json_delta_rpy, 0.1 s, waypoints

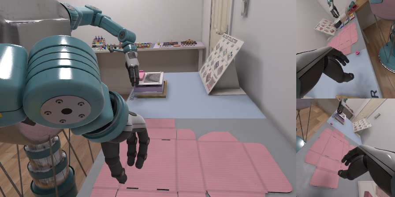R 432 -334 166, 0 0 -100, 34 94 0, 26, tips 15 26 124, 24 67 126, 6 67 125. L 319 297 120, 0 -1 -100, -44 90 0, 38, tips 15 -21 124, 24 -74 126, 7 -73 126. Base. Camera 514 -613 418, -13 91 -39, 99 11 -6

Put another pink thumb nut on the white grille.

{"right": {"position": {"x": 0.0, "y": 0.1, "z": -0.4}, "rotation": {"roll": 0.2, "pitch": -0.5, "yaw": 0.8}, "thumb": {"thumb_x": 0.0, "thumb_y": 0.1, "thumb_z": 0.0}, "index": {"index_x": 0.0, "index_y": 0.1, "index_z": 0.0}, "middle": {"middle_x": 0.0, "middle_y": 1.0, "middle_z": 0.9}}, "left": {"position": {"x": 0.1, "y": -77.2, "z": -9.1}, "rotation": {"roll": -0.3, "pitch": -0.3, "yaw": -3.1}, "thumb": {"thumb_x": 0.1, "thumb_y": 0.3, "thumb_z": 0.0}, "index": {"index_x": 0.0, "index_y": -0.1, "index_z": 0.0}, "middle": {"middle_x": 0.0, "middle_y": -0.1, "middle_z": 0.0}}, "base": {"forward": 0.2, "left": 0.3, "turn_left": 0.0}}
